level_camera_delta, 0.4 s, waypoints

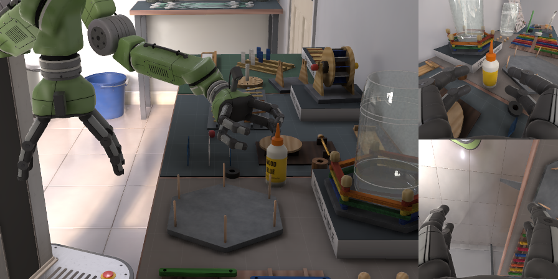R -223 374 792, 0 100 0, 99 0 11, 126, tips 18 -74 147, 18 74 147, -18 74 147, -18 -74 147. L 102 422 1026, 48 26 -84, -87 0 -50, 60, tips 18 38 138, 18 -38 138, -18 -38 138, -18 38 139. Base. Camera 503, 0 39 92, 100 1 0

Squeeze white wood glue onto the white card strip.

R500500500500500500500 L530515437500500500501t500501501i500501500m500501500r500500499 B500500500
